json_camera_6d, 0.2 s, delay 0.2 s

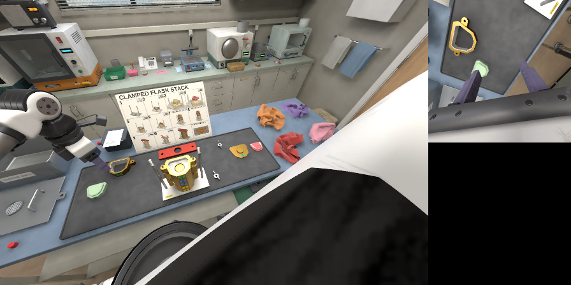R -382 68 473, 2 66 75, 85 39 -36, 70. Base. Camera 610, 0 -66 -75
{"arm": {"position": [-0.382, 0.068, 0.473], "rotation": [0.530, -0.644, 0.552, 0.848, 0.389, -0.360], "gripper": 0.070}, "base": [0.000, 0.000, 0.000]}

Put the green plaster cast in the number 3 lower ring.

{"arm": {"position": [-0.453, 0.124, 0.525], "rotation": [0.525, -0.643, 0.557, 0.851, 0.390, -0.352], "gripper": 0.069}, "base": [0.000, 0.000, 0.000]}
